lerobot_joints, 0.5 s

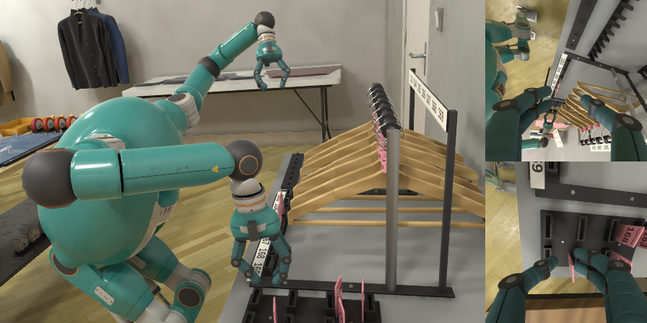R joints 124 100 -90 109 101 -79 26, 503 -373 73, 9 2 -100, 98 16 9, 23, tips 0 -20 145, 12 19 147, -12 19 147. L joints 124 121 -59 104 -40 96 47, 391 357 305, 16 -52 -84, 95 32 -1, 42, tips 0 30 145, 12 -29 147, -12 -29 146. Torso joints 304. Base. Camera 686 -1037 547, -28 90 -33, 96 26 -10
{"right_j1.pos": 123.7, "right_j2.pos": 99.9, "right_j3.pos": -90.1, "right_j4.pos": 109.2, "right_j5.pos": 100.6, "right_j6.pos": -78.7, "right_j7.pos": 26.1, "right_grip.pos": 18, "right_thumb_x.pos": 0.0, "right_thumb_y.pos": -20.4, "right_thumb_z.pos": 145.3, "right_index_x.pos": 11.5, "right_index_y.pos": 19.3, "right_index_z.pos": 146.8, "right_middle_x.pos": -11.5, "right_middle_y.pos": 19.1, "right_middle_z.pos": 146.8, "left_j1.pos": 124.0, "left_j2.pos": 120.5, "left_j3.pos": -58.9, "left_j4.pos": 104.2, "left_j5.pos": -39.8, "left_j6.pos": 96.0, "left_j7.pos": 47.0, "left_grip.pos": 33, "left_thumb_x.pos": 0.0, "left_thumb_y.pos": 29.8, "left_thumb_z.pos": 145.5, "left_index_x.pos": 11.5, "left_index_y.pos": -29.1, "left_index_z.pos": 146.8, "left_middle_x.pos": -11.5, "left_middle_y.pos": -28.6, "left_middle_z.pos": 146.3, "t1.pos": 304.2, "forward.pos": 0.0, "left.pos": 0.0, "turn_left.pos": 0.0}

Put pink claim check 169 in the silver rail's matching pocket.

{"right_j1.pos": 123.2, "right_j2.pos": 99.5, "right_j3.pos": -92.2, "right_j4.pos": 100.9, "right_j5.pos": 101.2, "right_j6.pos": -77.8, "right_j7.pos": 16.9, "right_grip.pos": 18, "right_thumb_x.pos": 0.0, "right_thumb_y.pos": -20.5, "right_thumb_z.pos": 145.3, "right_index_x.pos": 11.5, "right_index_y.pos": 19.5, "right_index_z.pos": 146.7, "right_middle_x.pos": -11.5, "right_middle_y.pos": 19.2, "right_middle_z.pos": 146.7, "left_j1.pos": 124.0, "left_j2.pos": 120.5, "left_j3.pos": -58.8, "left_j4.pos": 104.2, "left_j5.pos": -39.8, "left_j6.pos": 96.1, "left_j7.pos": 47.0, "left_grip.pos": 33, "left_thumb_x.pos": 0.0, "left_thumb_y.pos": 29.9, "left_thumb_z.pos": 145.4, "left_index_x.pos": 11.5, "left_index_y.pos": -28.4, "left_index_z.pos": 146.8, "left_middle_x.pos": -11.5, "left_middle_y.pos": -28.7, "left_middle_z.pos": 146.2, "t1.pos": 303.7, "forward.pos": 0.0, "left.pos": 0.2, "turn_left.pos": 0.0}
